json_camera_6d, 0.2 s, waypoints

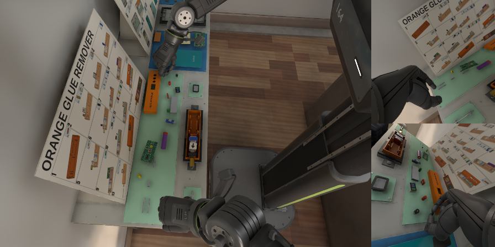R -65 -182 846, -2 45 89, -65 68 -35, 4, tips 15 27 90, 15 49 92, 6 37 55, -8 34 49, -18 34 45. L -21 180 535, -1 25 97, 100 7 0, 9, tips 12 -24 105, 13 -55 105, 6 -36 62, -8 -34 55, -18 -32 50. Base. Camera 687, 2 -45 -89
{"right": {"position": [-0.065, -0.182, 0.846], "rotation": [0.762, 0.584, -0.279, -0.647, 0.675, -0.354], "gripper": 0.004, "thumb": [0.015, 0.027, 0.090], "index": [0.015, 0.049, 0.092], "middle": [0.006, 0.037, 0.055], "ring": [-0.008, 0.034, 0.049], "little": [-0.018, 0.034, 0.045]}, "left": {"position": [-0.021, 0.180, 0.535], "rotation": [0.068, -0.965, 0.255, 0.998, 0.069, -0.003], "gripper": 0.009, "thumb": [0.012, -0.024, 0.105], "index": [0.013, -0.055, 0.105], "middle": [0.006, -0.036, 0.062], "ring": [-0.008, -0.034, 0.055], "little": [-0.018, -0.032, 0.050]}, "base": [0.000, 0.000, 0.000]}

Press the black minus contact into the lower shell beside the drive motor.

{"right": {"position": [-0.065, -0.188, 0.830], "rotation": [0.757, 0.590, -0.283, -0.654, 0.670, -0.351], "gripper": 0.000, "thumb": [0.015, 0.031, 0.088], "index": [0.016, 0.045, 0.090], "middle": [0.006, 0.038, 0.054], "ring": [-0.009, 0.035, 0.048], "little": [-0.018, 0.034, 0.044]}, "left": {"position": [-0.021, 0.180, 0.535], "rotation": [0.068, -0.965, 0.255, 0.998, 0.069, -0.004], "gripper": 0.010, "thumb": [0.012, -0.023, 0.105], "index": [0.012, -0.054, 0.105], "middle": [0.006, -0.036, 0.061], "ring": [-0.008, -0.034, 0.055], "little": [-0.018, -0.032, 0.050]}, "base": [0.000, 0.000, 0.000]}
